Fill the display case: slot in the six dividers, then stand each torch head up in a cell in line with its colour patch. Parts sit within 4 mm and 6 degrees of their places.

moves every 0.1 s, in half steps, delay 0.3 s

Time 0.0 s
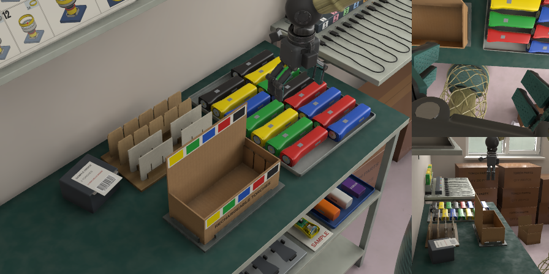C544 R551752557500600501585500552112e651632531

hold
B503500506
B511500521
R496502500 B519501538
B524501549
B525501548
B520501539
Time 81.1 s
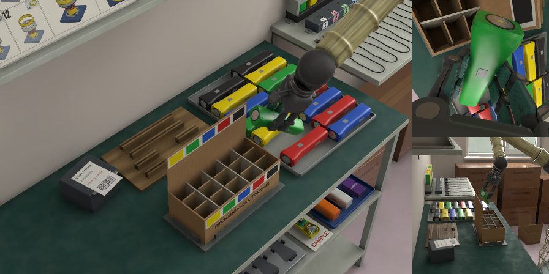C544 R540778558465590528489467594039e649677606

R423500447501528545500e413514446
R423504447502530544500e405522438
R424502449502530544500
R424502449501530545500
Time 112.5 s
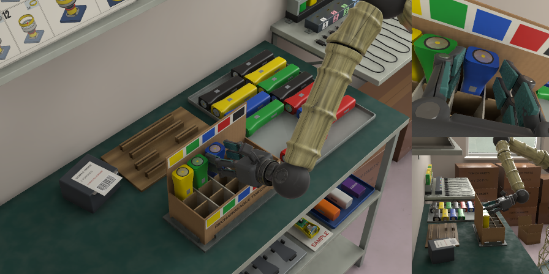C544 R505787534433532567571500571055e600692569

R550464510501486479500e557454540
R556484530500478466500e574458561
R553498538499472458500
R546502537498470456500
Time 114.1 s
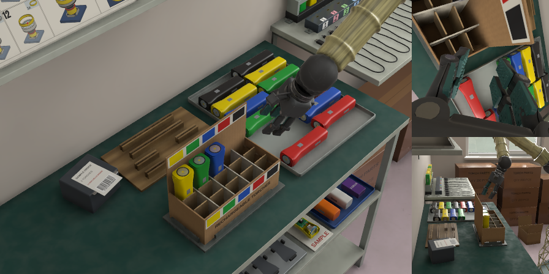C544 R539777555465590527490467594045e647672602

R551570543501468454500e480540515
R552578545499470455500e474542511
R552582545499470455500e468542508
R549580542500472457500e466542504
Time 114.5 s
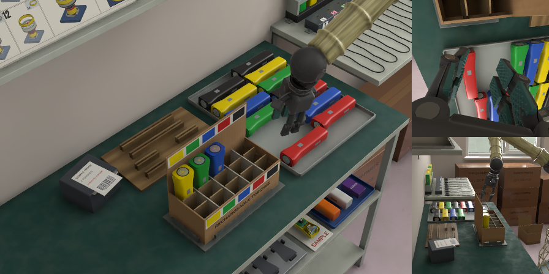C544 R550786564490597522459476588045e648679607

R538562530500478469500
R523540519501486479500
R514516509
R505504502501498497500
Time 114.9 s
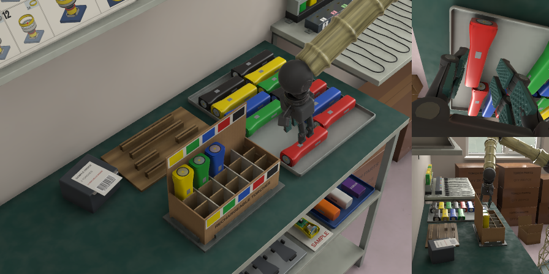C544 R560804574518596522436494576045e642688609

hold
hold
R497512499
R496528497
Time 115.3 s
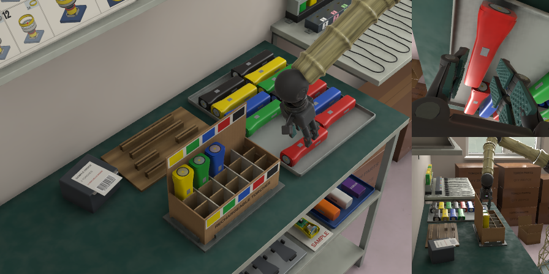C544 R564809577525594524431500572045e640691609

R499540498e481520498
R502544499e483524502
R502540499e485522501
R499532498e488516499
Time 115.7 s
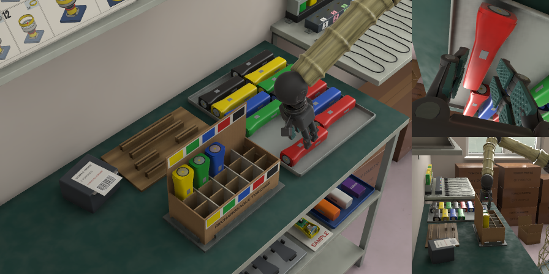C544 R563812577525594524431500572045e638692608

R499516498e493510499
hold
hold
R502500499500502500487
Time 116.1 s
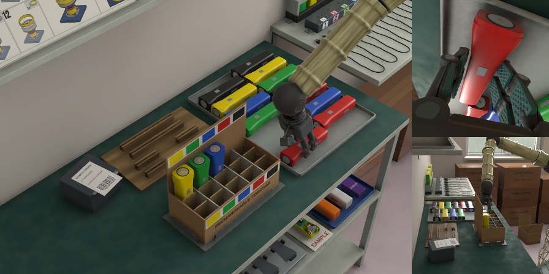C544 R563821577525594524431501572045e635696608

hold
hold
hold
hold
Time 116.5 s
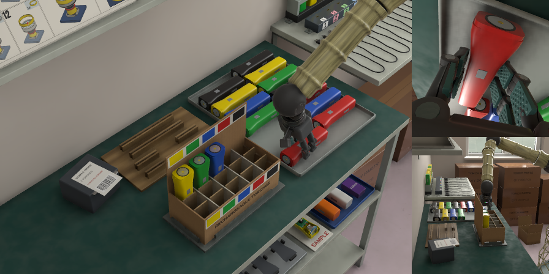C544 R564821577525594524431500572044e635696608

hold
R500482500500500500504
R499462498
R495432494500502504500e529468503
R489410488501508511500e540460504
